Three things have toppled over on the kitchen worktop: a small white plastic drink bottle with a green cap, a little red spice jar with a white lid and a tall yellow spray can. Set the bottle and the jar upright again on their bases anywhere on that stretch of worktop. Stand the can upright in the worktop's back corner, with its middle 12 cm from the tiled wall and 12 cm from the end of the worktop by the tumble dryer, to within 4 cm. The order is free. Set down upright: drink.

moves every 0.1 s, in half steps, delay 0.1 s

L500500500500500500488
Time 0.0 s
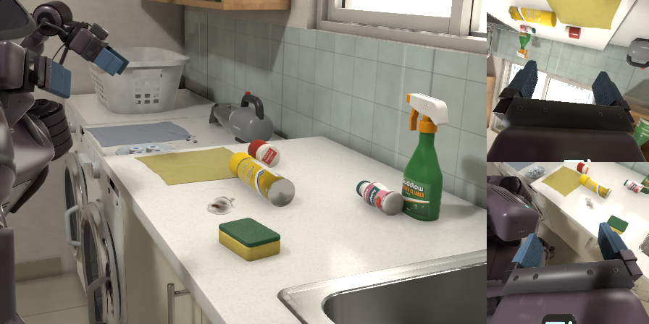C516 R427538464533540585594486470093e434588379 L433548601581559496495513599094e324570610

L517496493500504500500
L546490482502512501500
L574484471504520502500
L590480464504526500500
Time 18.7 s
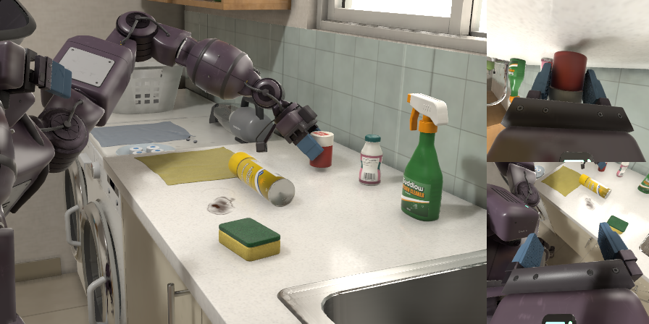C516 R427538465533540585594485470093e434588379 L547593595568567469541500591052e437533627

hold
L500502500
hold
hold
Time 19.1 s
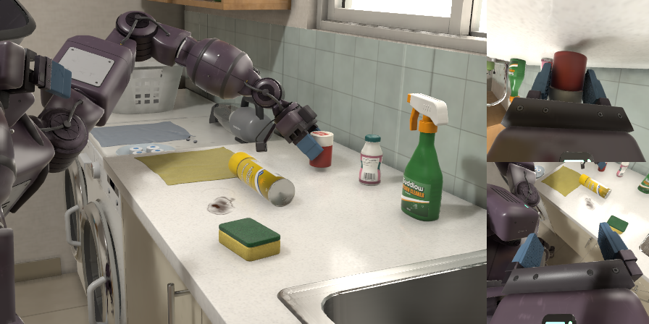C516 R427538465533540585594486470093e434588379 L547594595567567469541500591052e437533627

hold
L500502500
L500506500
L500510500
L498512499
L498512499
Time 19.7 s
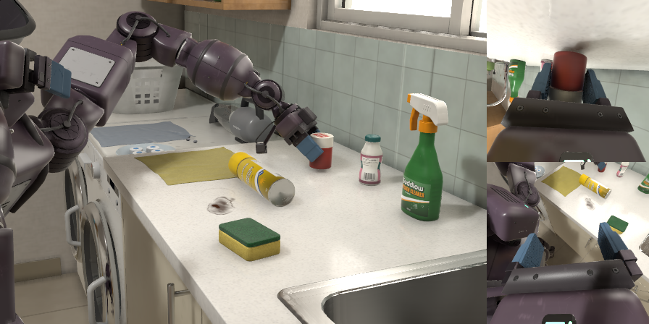C516 R427538465533540585594486470093e434588379 L547595595567567469541500591052e438533627

L500512500
L500512500
L500500500
hold
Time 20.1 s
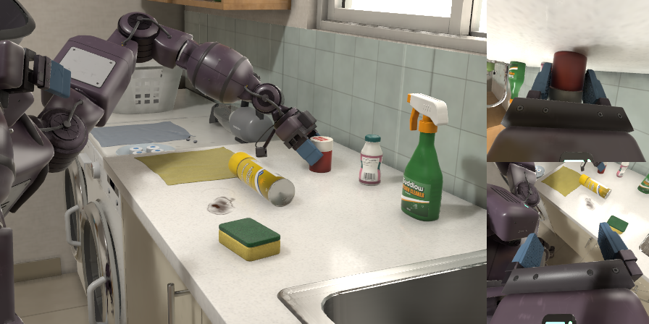C516 R427538464533540585594485470093e434589379 L547596594568567469541500591052e438533627

hold
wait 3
L499500502500500500540
L499500502500500500540
L499500502500500500540
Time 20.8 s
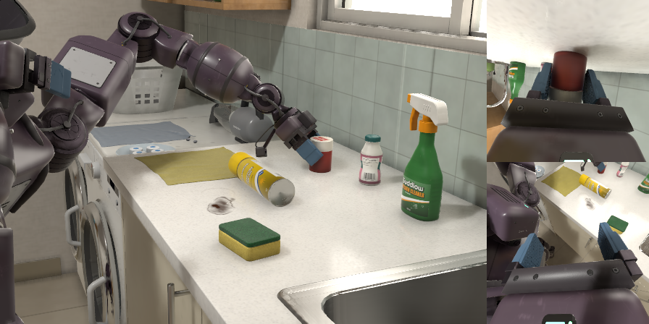C516 R427538464533540585594486470093e434588379 L547596595568567469541500591052e438533627

L500500500500500500540
L500500500500500500539
hold
hold
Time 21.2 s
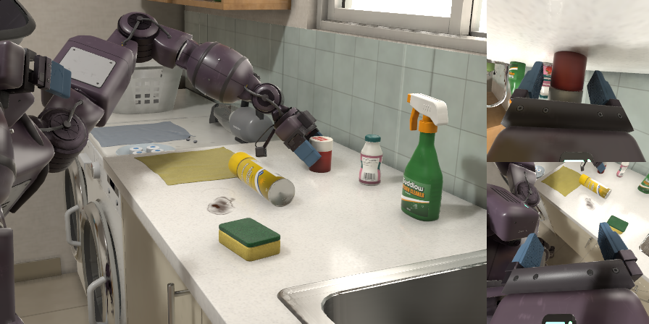C516 R427538465533540585594486470093e434588379 L547596595568567469541500591090e438533627

hold
L500498500
L485482508
L465458515
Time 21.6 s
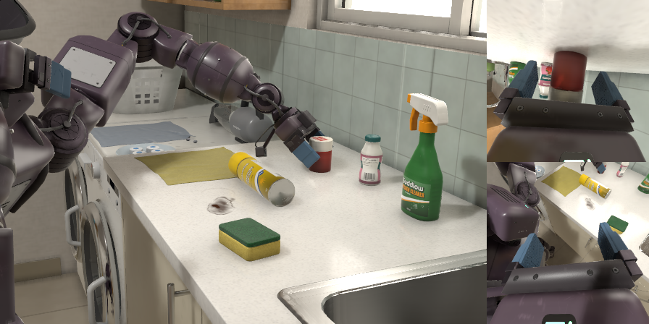C516 R428538465533540585594486470093e434589379 L546596595567567469541500591093e436533627

L442436519500502500500
L431428515502508501500
L430448495506518506500
L438472467510528510500
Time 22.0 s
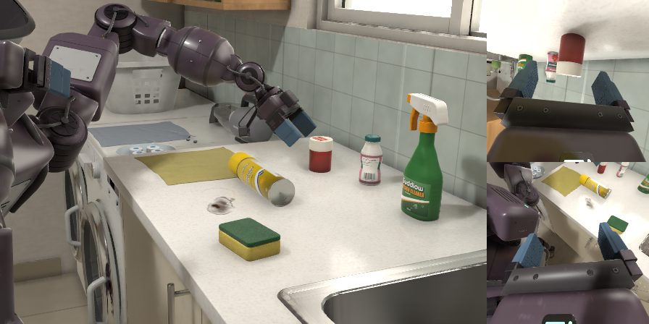C516 R427538465533540585594485470093e434588379 L533583598565568467546499589093e421528628

L444490448513536514500
L447496442513538514500
L447498442513538514500
L448498445513536514500
